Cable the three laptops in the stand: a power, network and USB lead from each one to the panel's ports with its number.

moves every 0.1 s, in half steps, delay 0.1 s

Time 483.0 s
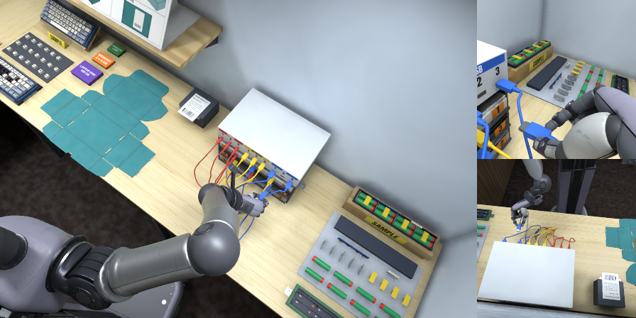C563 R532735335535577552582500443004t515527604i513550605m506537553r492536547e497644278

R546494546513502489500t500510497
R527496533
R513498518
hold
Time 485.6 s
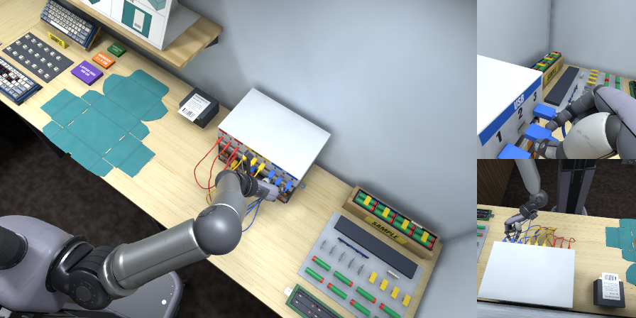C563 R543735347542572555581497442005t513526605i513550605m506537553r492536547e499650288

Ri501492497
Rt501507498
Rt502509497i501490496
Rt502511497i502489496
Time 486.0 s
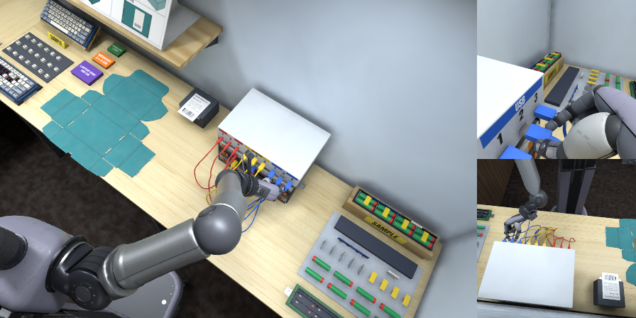C563 R544735348542572555581498442005t512527604i513551605m506537553r492536547e499650288

Rt502513496i502488496
Rt502515495i502486495
R499500502505502496500t504522492i504479491
R499500502514504492500t504525489i505476488
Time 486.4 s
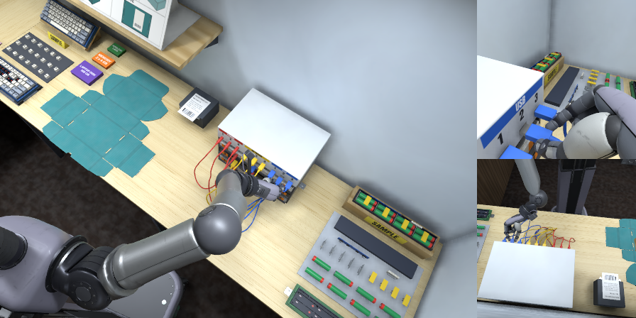C563 R544735348542572555581498442005t512527604i513550605m506537553r492536547e499650288

R498500504521506487500t504525489i505475488
R498500504527506485500t504525489e514526496
R500502504530506482500
R500502504533508482500
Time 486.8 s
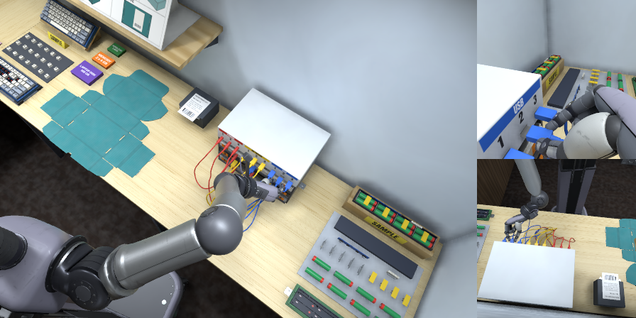C563 R544735348547564560580498439003t512528604i513550605m506537553r492536547e500653288

R502502505530508482500
R501500507526510487500
R501500507518508492500t504525489i505474487
hold
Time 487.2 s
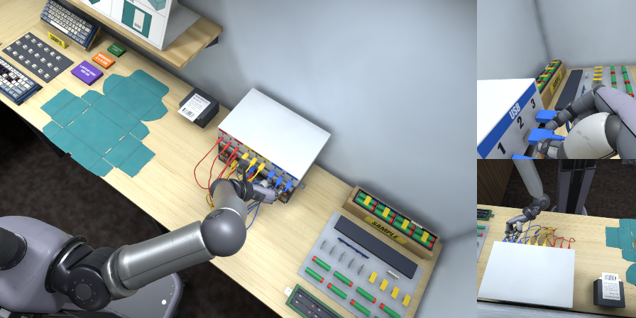C563 R544735348556549567577502436003t511528604i513550605m506537553r492536547e501658289

hold
hold
R502498508501500498500
hold
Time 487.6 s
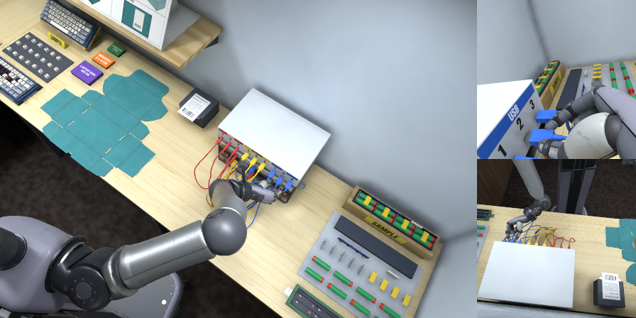C563 R544735348558545568575503434003t509529603i513550605m506537553r492536547e502659289

hold
R501496510504506502500t507529487i506470484
R502496513504512505500t508533482i507465479
R503496515507516508500t509534481i508465478
R504498518509516509500t509534481i508464478
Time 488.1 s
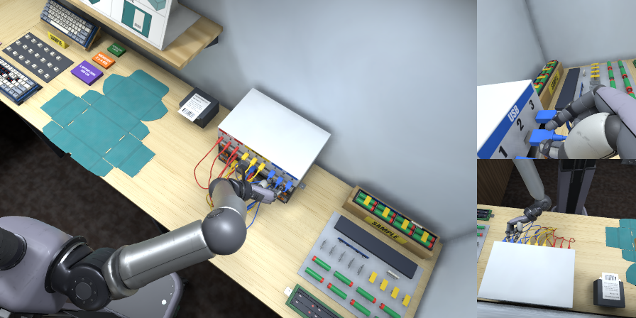C563 R544735348559545567573505432002t508529603i513550605m506537553r492536547e502659290

R506498519508518511500t510534481i508464477
R507498520509518512500
R508498523508516511500
R508498523509514509500
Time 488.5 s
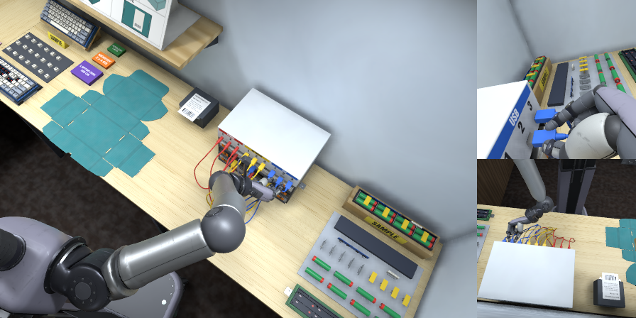C563 R544735349563546563565513425000t505531602i513551606m506537553r492536547e501659291

hold
R504502518503504504500
Rt514526486i507464476
hold
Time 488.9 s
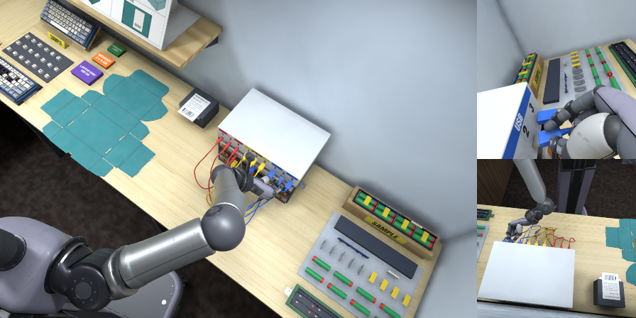C563 R545734350566546560559518421000t503539599i515551606m506537553r492536547e501660292

hold
hold
hold
hold
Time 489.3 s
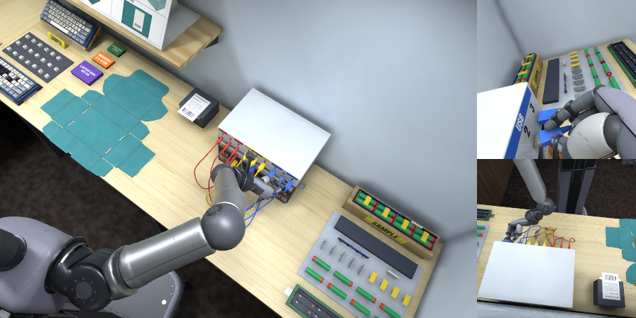C563 R545734350566546559559518421000t502541599i515551606m506537553r492536547e501660292

hold
R489504494t514520489i506464478
R479506472499496502500t513516493i505467482
R462512440491490504500t512513494i504470484
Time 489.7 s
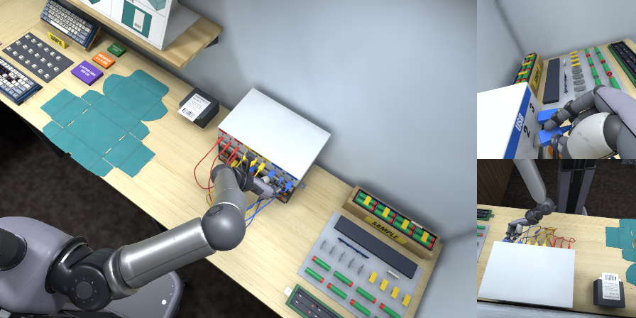C563 R545734350566546560559518421000t502541599i515551606m506537553r492536547e501660292

R450516413484486505500t514510497i503476488
R442530397478480506500t517505501i501491496m500501499
R441546396476478507500t507495504i498510507
R444566403475476509500t505497503i498508506
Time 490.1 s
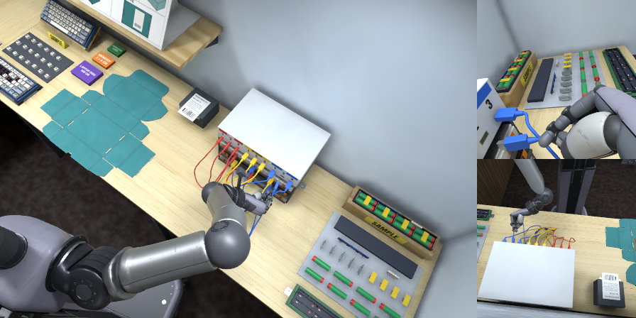C563 R537739336559553561565513425000t508545598i516528596m505538552r492536547e503658283

R454568422477480508500t504490506i498513508m500498510r500498509
R471548452t504489505
Ri498509505
Rt505493504i499509504
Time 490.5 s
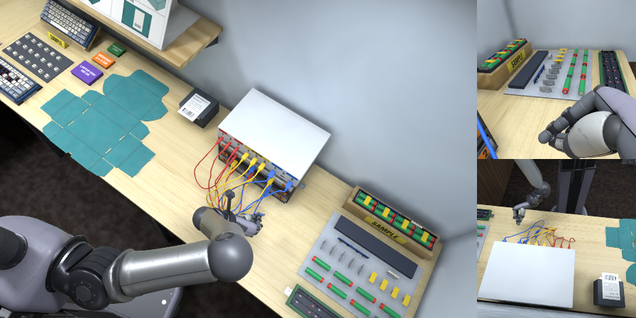C563 R530748324551562560572507431000t508543601i516533602m506536559r492534553e505660277

Ri498509503
Rt506492503i499506502
Rt505492502i499506502r500500499
Rt505492502
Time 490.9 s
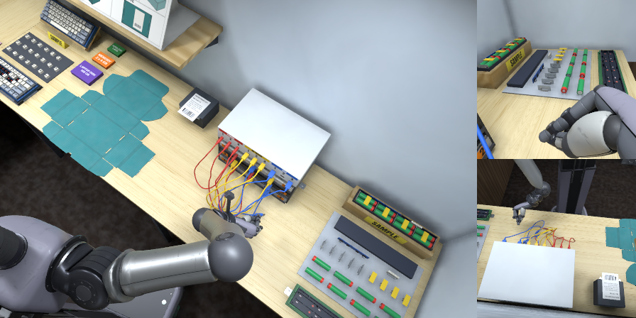C563 R530749324550563560572507431000t507541602i516534602m505537562r492534556e505660277

Rt505495502i500506502
Rt505496502i500505502m500500499
Rr500500499
Ri500505502m500500498
Rt504496502r500500499
hold
Ri501505502
Ri501506502
hold
Rt503496501
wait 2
Rt503498501i501504502
Rm500500499r500500499
Rt502498501m500500498r500500498
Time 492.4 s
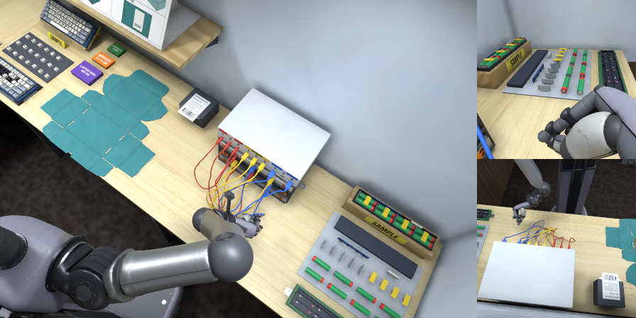C563 R530749324550563560572507431000t508539601i517534602m505536560r492534554e505660277

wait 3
Ri501503501
hold
hold
R489508494494500503500
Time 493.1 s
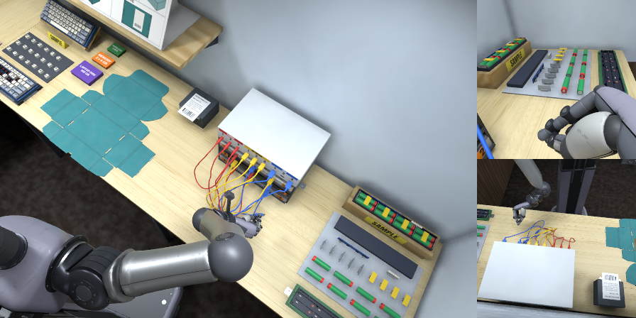C563 R530749324550563560572507431000t508540601i517536603m505536558r492534552e505660277

R479520488484500507500t501494502i500506503m500500501r500500501
R468536483475500512500t501486503i499515504m500500503r500500502
R463546480468500517500t501482502i498520503m500500504r500500504
R462554481466502520500t502485501i498517501
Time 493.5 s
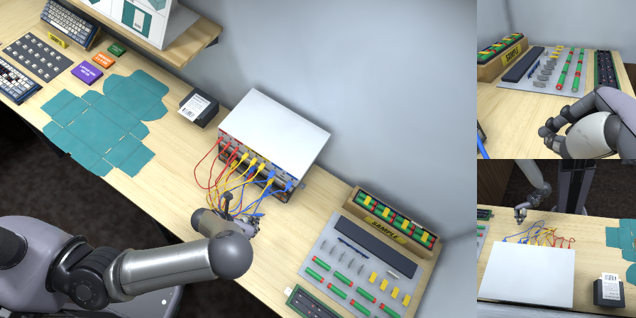C563 R527752322548568555572505431000t508535603i518542605m505536559r492534553e505661279

R464558487467502523500i498511499
R469560494468502526500t502496500i498506499
R472560501472502526500
R479552505476502523500i498501500
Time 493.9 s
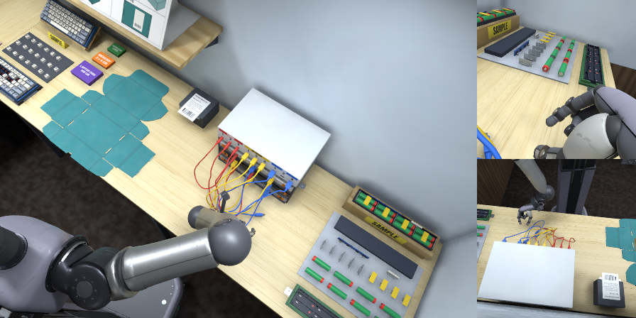C563 R522761319541581542571500430013t510521604i516557606m505536562r492534556e504664286

R484542505483502518500
R489524503489502512500t501500501
R493512501
Rt501500501
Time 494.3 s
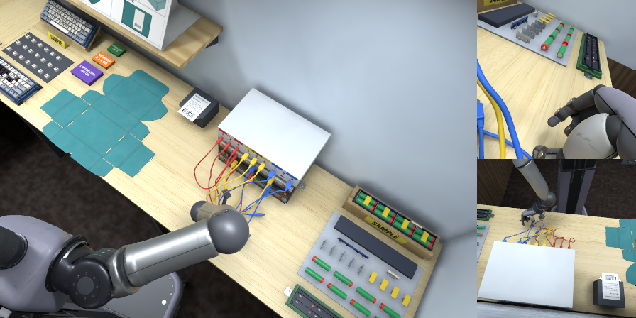C563 R519770319531590530570500429015t511520604i514559606m505536562r492534556e503667292

Rt501500500i499500499
hold
hold
R487476499497496501500
R472454501495494504500
